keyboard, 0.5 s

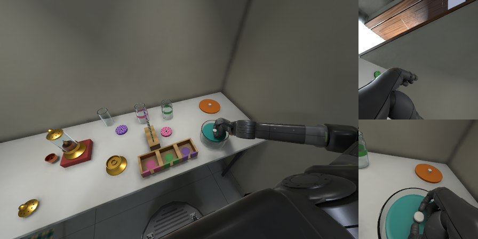R 203 546 414, -33 94 8, 14 -3 99, 15, tips 19 26 108, 17 67 109, 6 45 63, -10 43 56, -22 42 51. L -584 166 -57, -11 -18 98, 97 -24 6, 96, tips 15 12 123, 21 -106 124, 4 -106 125, -13 -107 122, -28 -104 102. Base. Head -20 46. Camera 613, 0 73 68, 100 -1 0

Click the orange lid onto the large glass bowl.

R> x2 thumb 0 0 -1 index 0 -2 -1 middle 0 0 9 ring 0 -1 6 little 1 -2 7
